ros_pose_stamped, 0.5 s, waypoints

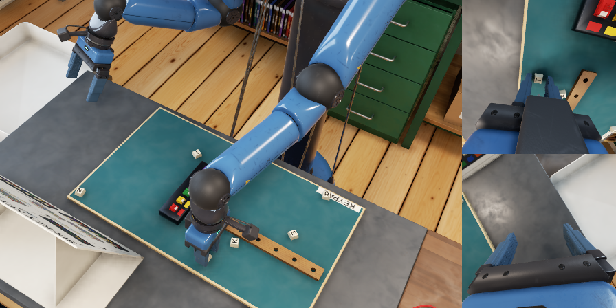R 434 -406 96, 43 -18 -89, -34 -94 3, 94. L 634 100 33, 0 0 -100, -100 -1 0, 30. Base. Camera 1120 386 1015, -58 -30 -76, -52 85 6
right_pose: {position: {x: 0.4340, y: -0.4063, z: 0.0956}, orientation: {x: 0.957, y: -0.165, z: 0.233, w: 0.054}}
right_gripper: {position: 0.0940}
left_pose: {position: {x: 0.6340, y: 0.0997, z: 0.0325}, orientation: {x: -0.711, y: 0.704, z: 0.000, w: 0.001}}
left_gripper: {position: 0.0297}
base: {forward: 0.0000, left: 0.0000, turn_left: 0.000}

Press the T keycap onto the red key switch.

right_pose: {position: {x: 0.4341, y: -0.4063, z: 0.0955}, orientation: {x: 0.957, y: -0.165, z: 0.233, w: 0.054}}
left_pose: {position: {x: 0.6353, y: 0.0993, z: 0.0216}, orientation: {x: -0.712, y: 0.703, z: -0.001, w: 0.001}}
left_gripper: {position: 0.0000}
base: {forward: 0.0000, left: -0.0001, turn_left: 0.000}
